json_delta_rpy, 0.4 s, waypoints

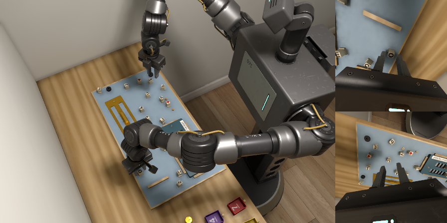R 422 -330 992, 0 0 -100, -58 81 0, 31. L 609 39 873, 0 0 -100, 96 29 0, 31. Base. Camera 655 539 2061, -18 -51 -84, -94 34 -1

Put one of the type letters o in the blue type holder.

{"right": {"position": {"x": -0.1, "y": -0.1, "z": -0.2}, "rotation": {"roll": 0.1, "pitch": 0.0, "yaw": -0.1}}, "left": {"position": {"x": 0.0, "y": 0.1, "z": -16.9}, "rotation": {"roll": 0.0, "pitch": 0.0, "yaw": 0.4}}, "base": {"forward": -0.1, "left": 0.0, "turn_left": 0.0}}
